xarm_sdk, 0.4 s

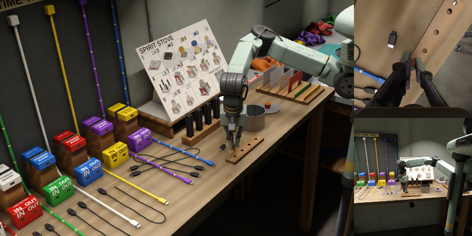R 367 463 919, 11 -14 -98, -76 -65 0, 8. Base. Camera -483 1326 1703, 70 -52 -49, -63 -78 -8
arm.set_servo_cartesian([366.9, 463.4, 918.9, -180.0, -10.2, -49.8])
arm.set_gripper_position(55)
base.move(0.0, 0.0, 0.0)

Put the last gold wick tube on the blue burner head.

arm.set_servo_cartesian([436.8, 402.7, 959.3, -179.9, -10.1, -50.5])
arm.set_gripper_position(39)
base.move(0.1, 0.0, 0.0)
